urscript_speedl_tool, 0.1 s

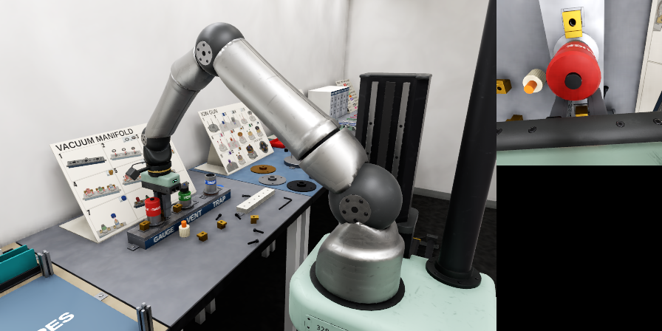R -252 435 891, 1 100 0, -85 1 53, 17. Base. Camera 494, 0 31 95, 100 1 0

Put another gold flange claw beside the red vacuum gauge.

speedl(in_tool([0.001, 0.001, 0.011, 0.00, 0.00, 0.00]), a=5)
rq_move(254)
set_base([0.000, 0.000, 0.00])
